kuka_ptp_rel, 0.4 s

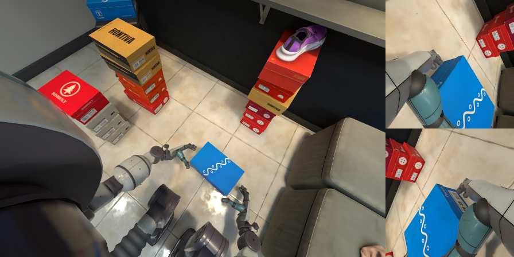R joints 13 12 -4 83 99 -28 6, 424 -137 140, 31 93 -22, 70 -38 -61, 119, tips 21 -44 130, 30 160 130, 6 160 132. L joints 17 13 0 81 95 -38 8, 446 164 141, 21 -95 -22, -74 -30 60, 119, tips 21 44 130, 30 -159 131, 6 -160 132. Torso joints 161. Base. Head 37 65. Camera 268 37 1071, 33 26 -91, 61 -79 0

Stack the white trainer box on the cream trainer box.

R: PTP_REL {A1 1.61, A2 -0.41, A3 -5.90, A4 -3.23, A5 7.55, A6 5.50, A7 -7.00}
L: PTP_REL {A1 1.18, A2 -0.46, A3 -4.49, A4 -2.45, A5 2.37, A6 3.66, A7 -2.72}
